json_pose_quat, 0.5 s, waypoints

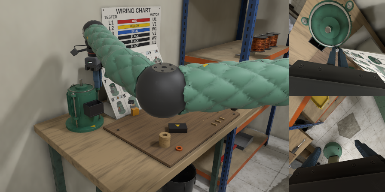R 686 -276 1133, 0 0 -100, 0 -100 0, 110. L 626 877 973, 0 0 -100, 86 -51 0, 9. Base. Camera -301 958 1296, 89 -27 -38, -29 -96 0
{"right": {"position": [0.686, -0.276, 1.133], "rotation": [0.001, 1.000, 0.000, -0.001], "gripper": 0.110}, "left": {"position": [0.626, 0.877, 0.973], "rotation": [0.001, 0.868, 0.496, 0.002], "gripper": 0.009}, "base": [0.000, 0.000, 0.000]}

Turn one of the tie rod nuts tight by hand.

{"right": {"position": [0.686, -0.277, 1.133], "rotation": [0.000, 1.000, 0.000, -0.001]}, "left": {"position": [0.630, 0.876, 0.973], "rotation": [0.000, 0.559, 0.829, 0.000], "gripper": 0.015}}
